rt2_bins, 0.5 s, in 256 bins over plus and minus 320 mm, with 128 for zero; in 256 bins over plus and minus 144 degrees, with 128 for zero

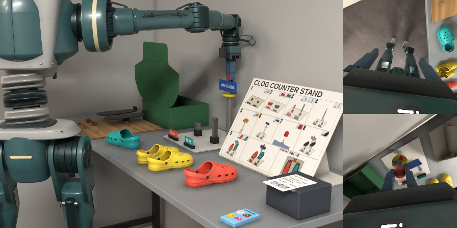R 429 -661 1048, 0 0 -100, -97 -23 0, 27. L 271 51 1077, 0 0 -100, 0 -100 0, 110. Base. Camera -1431 -456 1294, 98 1 -21, 1 -100 -1

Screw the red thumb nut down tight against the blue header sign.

0 128 128 128 128 128 92 197 128 128 128 128 128 128 0 128 128 128
